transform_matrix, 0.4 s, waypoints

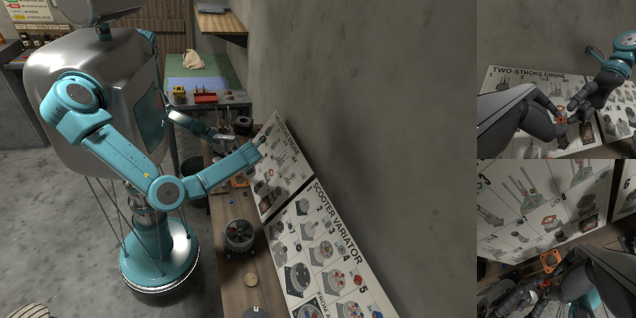R 443 6 169, -44 81 -40, 44 -20 -88, 14, tips 15 26 125, 15 67 126, 6 44 75. L 426 37 161, 45 -71 -54, -88 -28 -38, 5, tips 17 -32 124, 16 -61 126, 7 -44 67. Base. Camera 445 -732 836, -1 75 -66, 100 6 6
right matrix: 0.787 0.437 -0.436 0.443 0.557 -0.199 0.807 0.006 0.266 -0.877 -0.399 0.169; gripper: 0.014; thumb: 0.015 0.026 0.125; index: 0.015 0.067 0.126; middle: 0.006 0.044 0.075
left matrix: -0.120 -0.882 0.455 0.426 -0.645 -0.279 -0.712 0.037 0.755 -0.379 -0.536 0.161; gripper: 0.005; thumb: 0.017 -0.032 0.124; index: 0.016 -0.061 0.126; middle: 0.007 -0.044 0.067
base: 0.000 0.000 0.000

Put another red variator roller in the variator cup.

right matrix: 0.787 0.436 -0.436 0.435 0.557 -0.199 0.807 0.020 0.265 -0.877 -0.400 0.162; gripper: 0.015; thumb: 0.015 0.025 0.125; index: 0.015 0.068 0.126; middle: 0.006 0.043 0.075
left matrix: -0.120 -0.882 0.455 0.426 -0.645 -0.279 -0.712 0.037 0.755 -0.378 -0.535 0.161; gripper: 0.000; thumb: 0.017 -0.038 0.123; index: 0.016 -0.055 0.125; middle: 0.007 -0.044 0.066
